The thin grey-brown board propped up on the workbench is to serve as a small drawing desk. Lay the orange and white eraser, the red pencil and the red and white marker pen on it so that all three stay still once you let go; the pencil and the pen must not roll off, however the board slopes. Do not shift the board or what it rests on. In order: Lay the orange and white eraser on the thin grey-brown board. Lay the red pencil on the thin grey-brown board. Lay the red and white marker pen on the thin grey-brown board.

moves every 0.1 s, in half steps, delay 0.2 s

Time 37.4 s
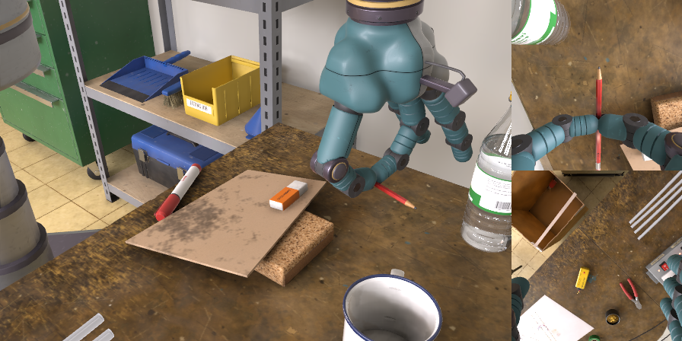C533 R384514270500600500600500508202t500381732i537616735m500616735r463616735e339362350 L541595391505600503418506444000t500516708i537355722m500491711r463355723e511399395

L498496501
L494494502500504500500t500498499m500503498r500496497
L485492503500510500500i500499499r500496497
L469486504500522500500i500497498r500495496
L453480505500536500500i500496497m500502499
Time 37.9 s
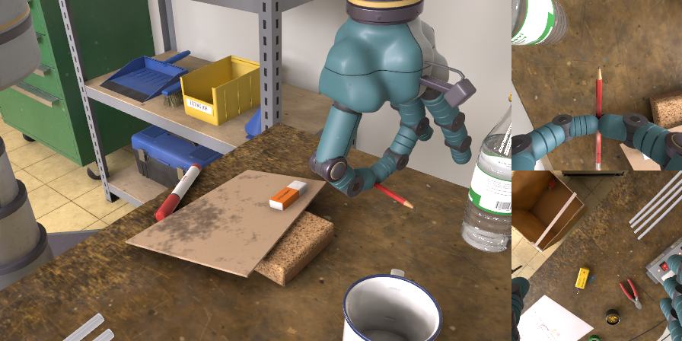C533 R384514270500600500600500508202t500381732i537616735m500616735r463616735e339362350 L540595391505600503416506447000t500516708i537357723m500491711r463350719e511399395

L440474507500548500500t500499499i500496497r500496497
L426472509500556500500i500496497
L422472510500560500500i500496498r500495496
L421474508501562502500i500497498
L422480507501562502500
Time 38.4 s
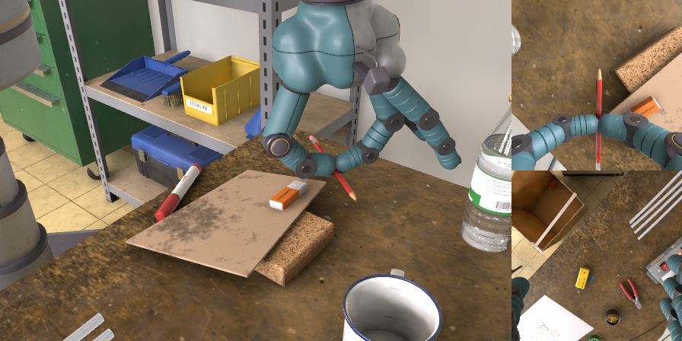C533 R384514270499600500600501508202t500381732i537616735m500616735r463616735e339362350 L524589392507600500401507489000t500516708i537351719m500491711r463346716e507391393

L428484505501562502500i500499499
L429490502501562502500e466502453
L432496500502560499500e460508440
L434498499503560498500e454514437
L437498497503560498500e448516434
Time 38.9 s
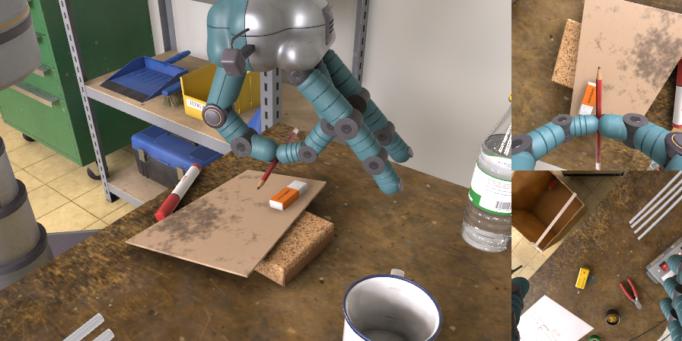C533 R384514270500600500600501508202t500381732i537616735m500616735r463616735e339362350 L507586392506600496409507541000t500516708i537349717m500491711r463346715e501388386

L444498492501562497500e441518431
L451498488502562496500e437518432
L456498482502562496500e435516436
L464498476501560494500e431516438
L466498475501560494500
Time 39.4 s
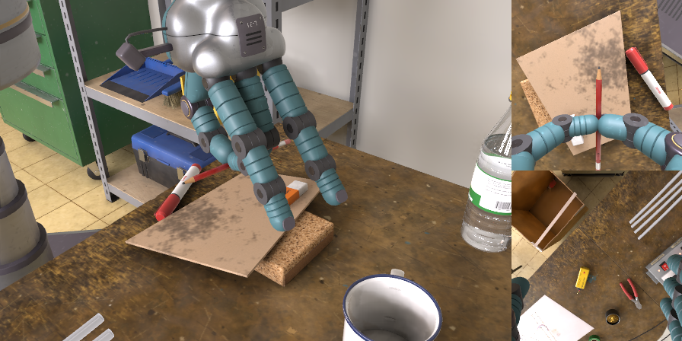C533 R384514270500600500600500508202t500381732i537616735m500616735r463616735e340362350 L492586390506600492447510585000t500516708i537349717m500491711r463346715e488392369

L469498473503562493500
L471502471502562492500
L476506468500560490500
L478510467499560491500i500499499r500497497
L480512463499562491500
